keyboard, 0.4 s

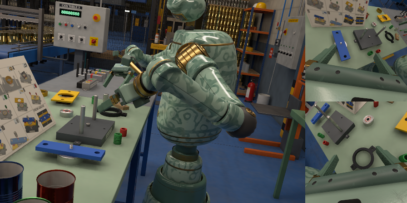R -143 329 1484, -34 70 -63, -77 18 61, 110. L -77 255 910, -59 59 55, 60 -14 79, 110. Base. Camera 470, 3 25 97, 99 -13 0

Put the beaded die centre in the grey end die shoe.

B -9 -5 13.1
